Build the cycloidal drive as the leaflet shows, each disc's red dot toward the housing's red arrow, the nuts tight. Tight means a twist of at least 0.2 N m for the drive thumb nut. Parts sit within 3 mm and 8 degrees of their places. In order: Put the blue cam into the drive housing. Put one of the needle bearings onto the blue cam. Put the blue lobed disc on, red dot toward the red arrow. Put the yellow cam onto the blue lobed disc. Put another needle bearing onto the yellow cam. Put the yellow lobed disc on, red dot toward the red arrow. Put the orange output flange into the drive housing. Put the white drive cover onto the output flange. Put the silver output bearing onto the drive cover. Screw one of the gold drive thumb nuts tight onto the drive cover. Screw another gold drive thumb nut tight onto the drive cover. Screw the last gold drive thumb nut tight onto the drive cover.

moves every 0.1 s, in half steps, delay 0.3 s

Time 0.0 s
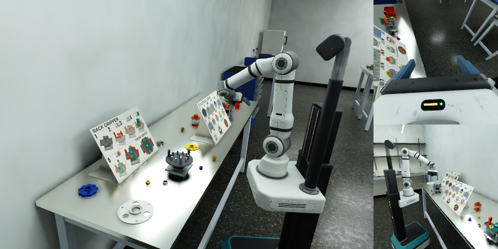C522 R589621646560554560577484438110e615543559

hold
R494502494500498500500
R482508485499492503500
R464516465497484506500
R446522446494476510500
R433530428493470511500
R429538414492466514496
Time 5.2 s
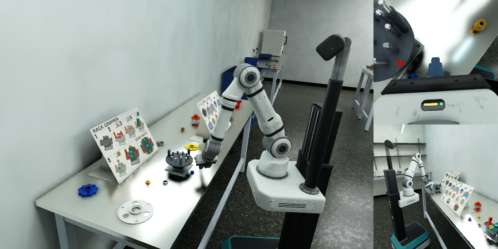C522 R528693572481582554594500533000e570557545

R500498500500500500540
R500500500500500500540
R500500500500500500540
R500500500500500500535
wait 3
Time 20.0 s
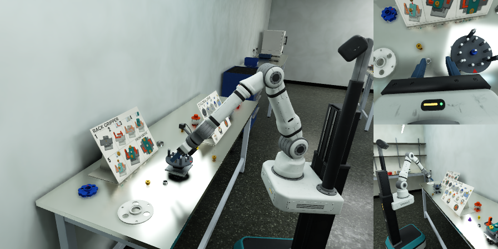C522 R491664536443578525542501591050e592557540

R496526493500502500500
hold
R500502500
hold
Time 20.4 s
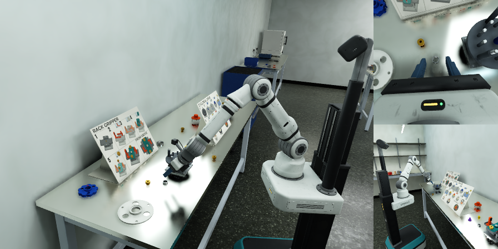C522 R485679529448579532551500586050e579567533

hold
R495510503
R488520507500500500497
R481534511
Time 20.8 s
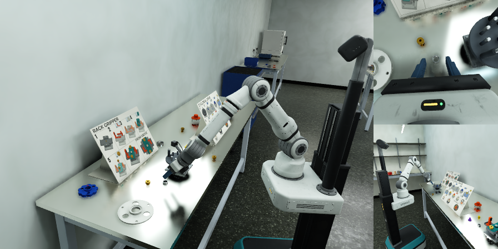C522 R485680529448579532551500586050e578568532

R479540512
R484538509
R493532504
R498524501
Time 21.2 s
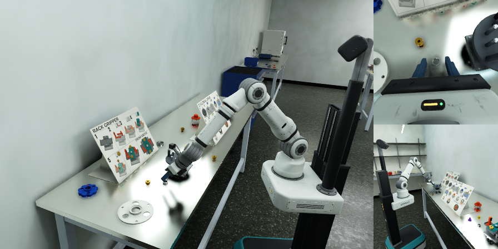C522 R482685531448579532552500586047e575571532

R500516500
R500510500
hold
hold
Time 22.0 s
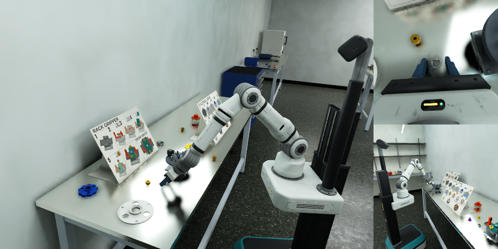C522 R481693532448579532551500586047e570576531

R500498500
hold
hold
hold
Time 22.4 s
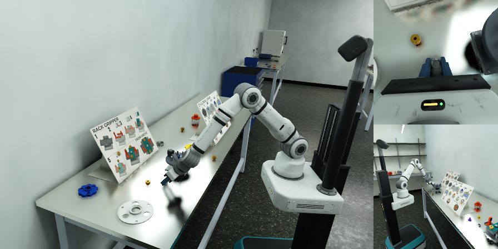C522 R481693532447579532552500586025e570576531

R500494500
R501484502
R500462507
R499442514
R501418522500502500500
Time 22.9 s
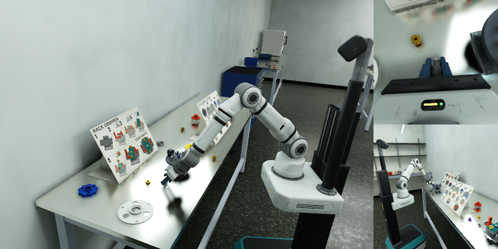C522 R481692531447579532551500586024e570576531

R505404532
R509396543502504499500
R514402552501504497500
R521420564499504498500
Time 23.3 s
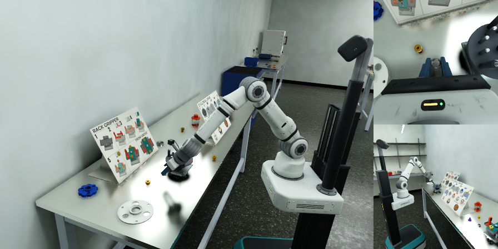C522 R481678535447578532552500585024e576569535

R530442580
R537464596500504500500
R543482602500506500500
R544500592500506500500
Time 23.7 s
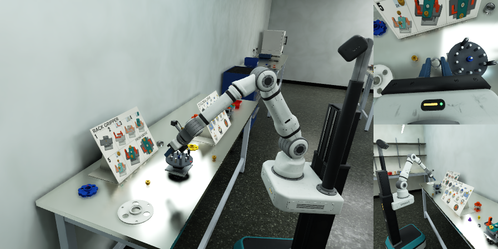C522 R484659547448579533554500584024e587559542

R540516576500506500500
R527532551
R516544528
R508542509
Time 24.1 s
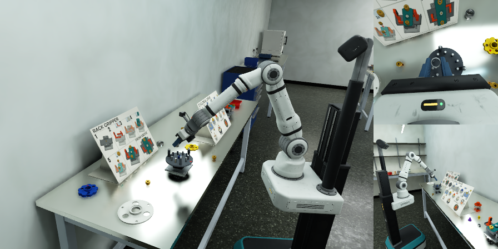C522 R494657567449579535557500582024e596553551

R503530501
R500514500
R500504500
hold
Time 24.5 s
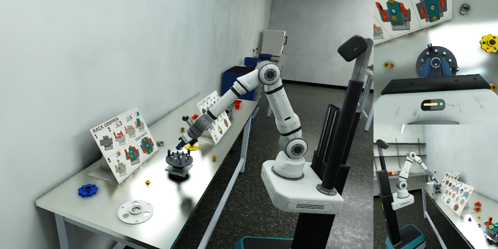C522 R497665572450579535558500582024e594554553

hold
hold
R500524500
R501546502
R498546501
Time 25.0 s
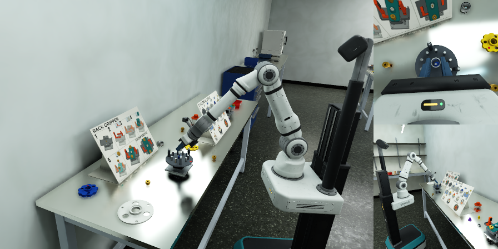C522 R497666572450579535558500582024e593555553

R500530500
R502520499
R500520500
R500522500
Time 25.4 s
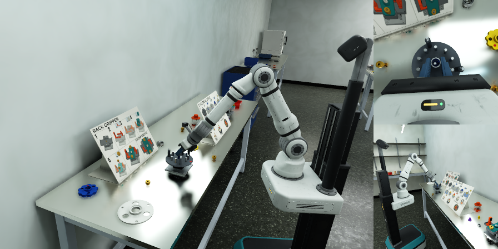C522 R497674572450579535558500582024e588557553

R500520500
R500512500
hold
hold
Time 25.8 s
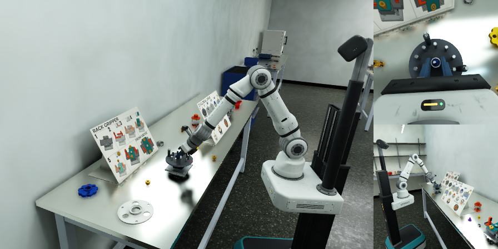C522 R497678572450579535558500582024e585559553

R500504500500500500500
R500500500500500500515
hold
hold
hold
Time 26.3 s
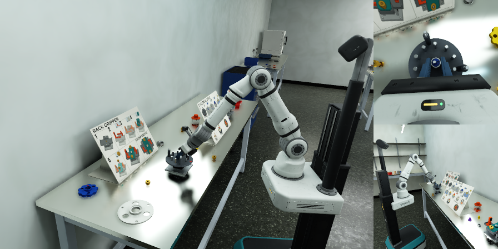C522 R497678572450579536558500582024e585560553

hold
hold
R498492501
R498482501
R500466500
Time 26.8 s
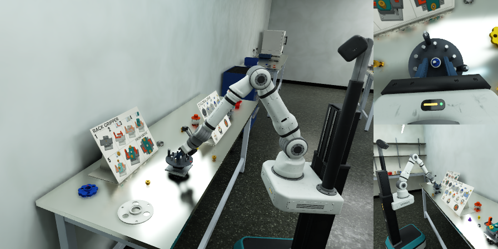C522 R497678572450579536558500581039e585560553

R502450503
R504436511500502500500
R507432524499504498507
R513442546499508498500
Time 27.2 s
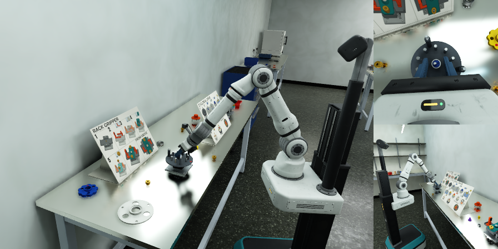C522 R497673573450579536558500582039e587558553

R518454571501512497515
R526468593501516497500
R533476605499518498509
R539480602499516498500
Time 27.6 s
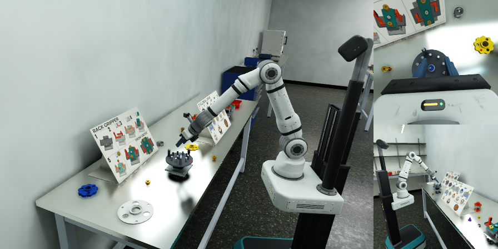C522 R499660580452579537561500579049e596553555

R537484587502514499508
R527488563502512499500
R519492540502508499500
R509494520500504500500
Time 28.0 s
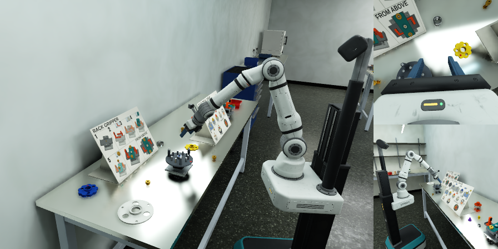C522 R506655601457580542570500571067e602551561

hold
hold
hold
B501500502
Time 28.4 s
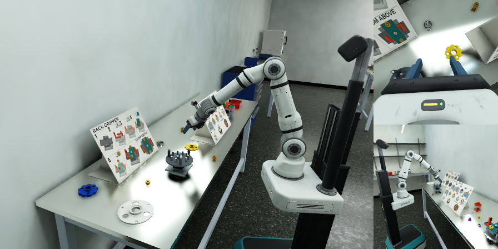C522 R509654608460580544573499568070e604550564

R500500500 B503500508
B505500517
B508500530
R499500498 B512501542
B515501553
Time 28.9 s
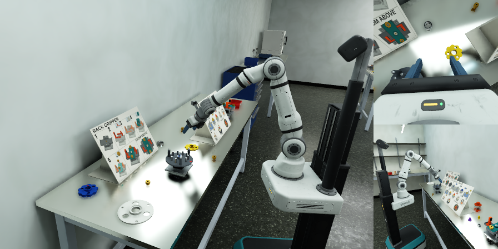C522 R509654608460580544573499568070e604550564

R499500498 B518502565
R501500497 B521503575
B523504583
B525505588
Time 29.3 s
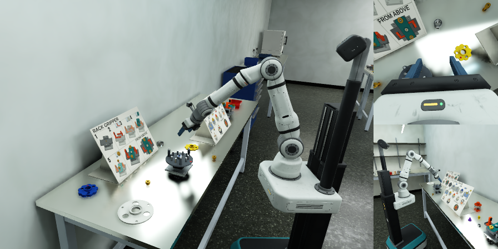C522 R501654597457580541568499573070e599550560

R499500498 B526506594
B528509595
B529510597
B530512600
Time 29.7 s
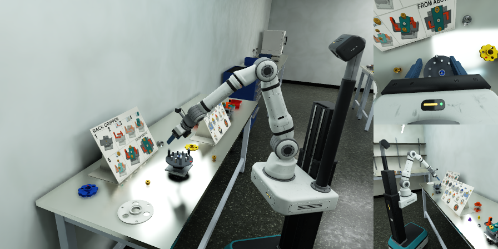C522 R486654568450580533554499584070e589550550

B532515595
B530514594
B530516592
B533521578
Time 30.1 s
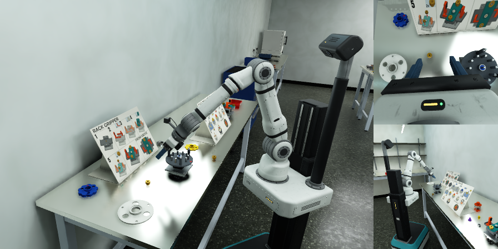C522 R476653526443580519531500595070e580550533

B530519577
R500498508 B526518575
B525523562
B521525562
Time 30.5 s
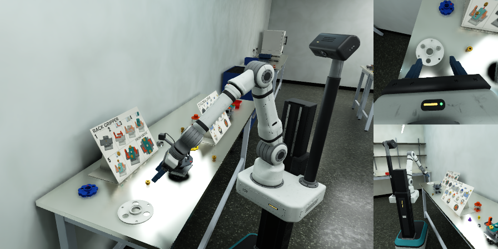C522 R476654478440580504505499600070e574550514

B518525564
B518529550
B515530544
B510530538
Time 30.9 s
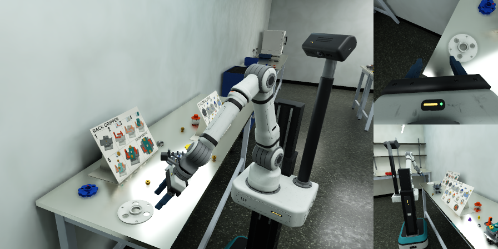C522 R483655441441580491483499599070e572550498

R496496509 B508532526
B504534514
R500500500 B501534506
R498498506500500500500
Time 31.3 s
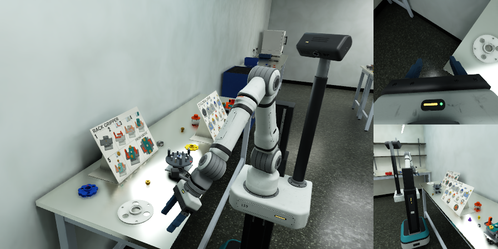C522 R493654417443580482469499595070e572550486

hold
hold
hold
hold
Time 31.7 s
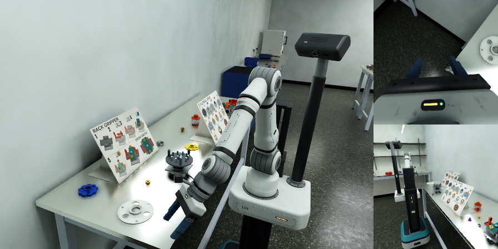C522 R495654412443580480466499594070e572550483

hold
hold
B500500500 E496500
E477498
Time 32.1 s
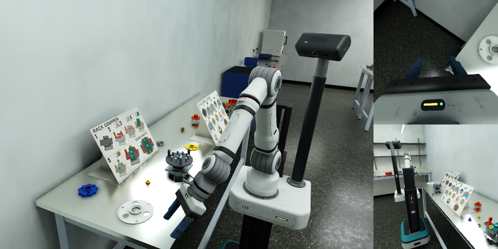C522 R495654413443580480466499594070e572550483

E446496
E411494
E385493
E374492
E381492
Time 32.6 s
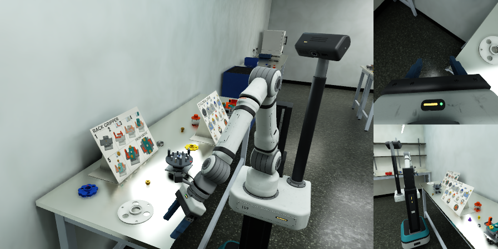C522 R495654413443580480466499594070e572550483

E405493
E440496
hold
hold
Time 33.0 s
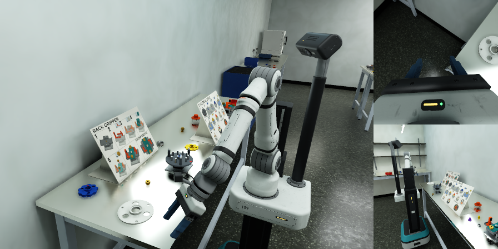C522 R495654413443580480466499594070e572550483

hold
hold
hold
hold
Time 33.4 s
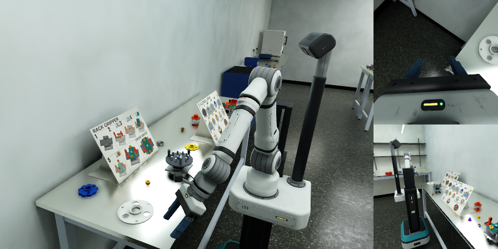C522 R495654413443580480466499594070e572550483

R486502504500502500500
R467504509500504500500
R440508518500508500500
R417512526500512498500
R400514536500514498500
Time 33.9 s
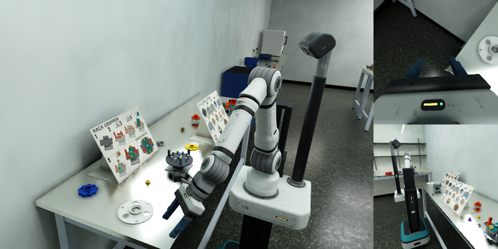C522 R493654413443580481467499594070e572550483

R391516546500514500500
R390518554500514500500
R393518557500514500500
R396520563500514500500
